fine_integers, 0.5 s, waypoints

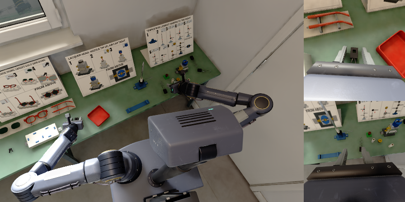R 470 -233 966, 65 14 -74, 21 -98 0, 42. L 454 391 744, 70 -7 -71, -10 -99 0, 45. Base. Camera -66 156 1949, 40 -21 -89, -26 -96 11
46954,-23262,96643,-28456,-2958,-10938,4158,45415,39119,74401,28643,-1487,11824,4514,0,0,0

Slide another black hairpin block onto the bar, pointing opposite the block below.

46965,-23256,96638,-28454,-2958,-10943,4158,45378,39068,74406,28609,-1494,11934,27,-2,-19,-4
